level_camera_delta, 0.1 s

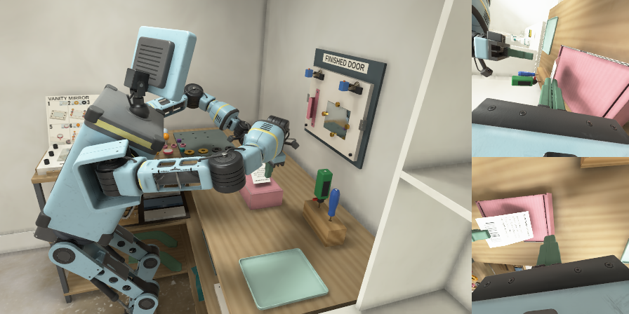R 146 559 1042, -5 99 16, 42 17 -89, 0. L 108 580 1199, 27 34 -90, -11 94 32, 0. Base. Camera 1549, 2 43 90, 100 -4 0

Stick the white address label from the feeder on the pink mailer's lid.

R498503509498502500500 L501505500500500500500
